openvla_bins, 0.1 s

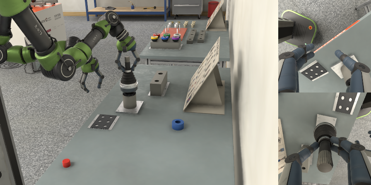R -53 -117 1464, 5 91 42, -100 6 0, 27, tips 0 -22 145, 12 22 146, -12 21 146. L -233 -26 1552, 5 91 41, 84 -26 48, 50, tips 0 35 146, 12 -33 147, -12 -33 147. Base. Camera 706, -5 -91 -41

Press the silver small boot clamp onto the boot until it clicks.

128 125 127 128 128 128 23 128 129 127 128 128 128 128 126 128 128 128 128 128 128 128 102 128 128 128 128 128 128 128 128 128 128 128 128
